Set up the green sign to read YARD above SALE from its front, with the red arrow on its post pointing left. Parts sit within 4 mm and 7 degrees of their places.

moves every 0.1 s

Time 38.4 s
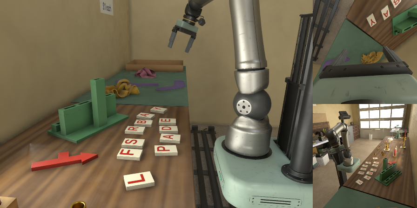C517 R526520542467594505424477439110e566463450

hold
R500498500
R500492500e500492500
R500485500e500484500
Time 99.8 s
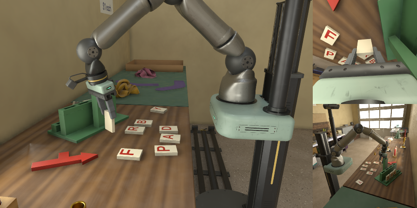C517 R456569441516598515430500572048e514464469

R463468489496460508500
R462471492498456508500
R460473496500454508500
R458476501502454508500
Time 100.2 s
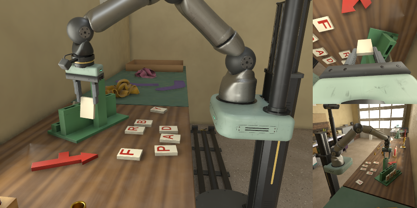C517 R439555438494599515401492514048e514463472

R457478506504454507500
R458481514507453504500
R460486523509453499500
R463496530509455496500
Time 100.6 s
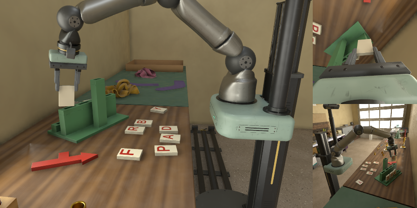C517 R420547443479597514417490445048e509467477

R467506537508460495500
R475521536506471496500
R483539529503486498500
R490544518
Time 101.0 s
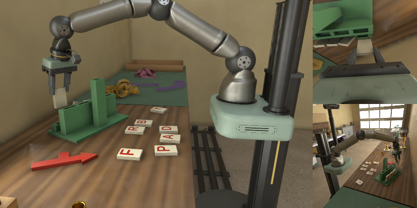C517 R408556458479597513448500415048e502478485

R496537509
R499525502
R500513500
hold
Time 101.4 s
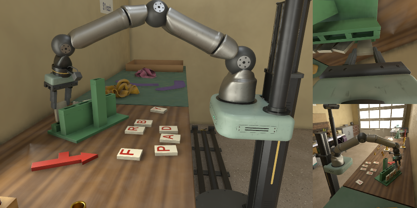C517 R407568461479597513448500415048e499483486

R501501500
hold
R500501500
hold
hold
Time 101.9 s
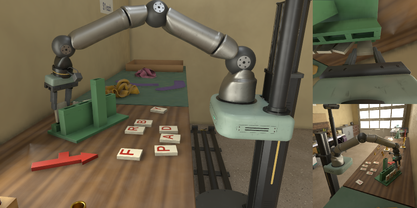C517 R407568461479597513448500415048e499483486

hold
hold
R500500501498500499500
R499500501496500498500
R499503501
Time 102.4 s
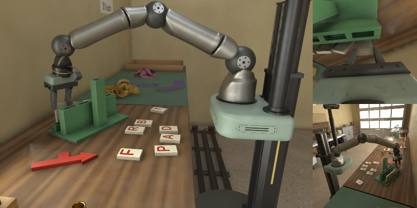C517 R407568461480598510448498415048e499483487

R500507501
R500510501
R500511501
R500514501
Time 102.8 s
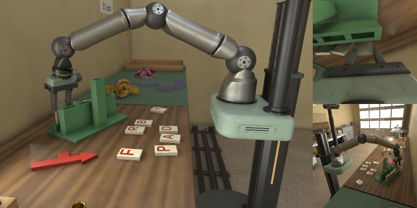C517 R407570461480597510448498415049e498484487

R500515501
hold
R501515501
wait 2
R502508501
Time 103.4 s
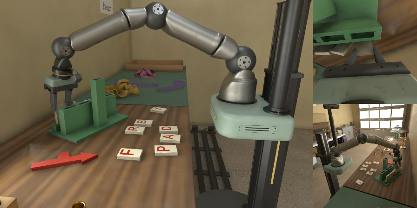C517 R407570461479597510448498415049e498485487

R502502501
R501496501
R501490500
R500491500
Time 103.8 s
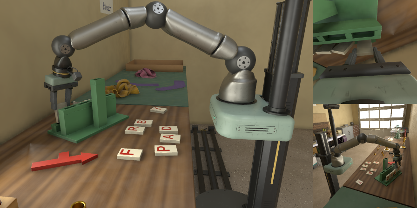C517 R407568461480598509448498415049e499483488

hold
hold
hold
hold
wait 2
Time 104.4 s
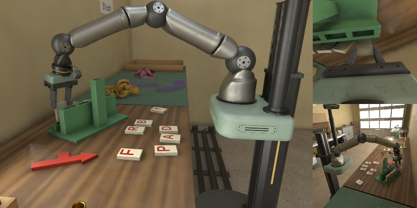C517 R407567461480598510448498415049e499483488

R500504500500500502500
R499509501501500503500
R500510501501500502500
R500509500
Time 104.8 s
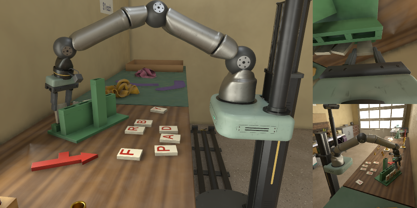C517 R407570461478597510448497415049e499483488

R500509500
R500511500
R500509500
R500506500
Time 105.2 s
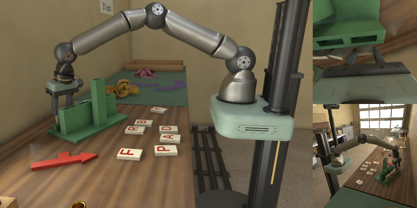C517 R407574461477597510448497415049e498485487

hold
hold
R500503500500500500510
R500503500500500500506
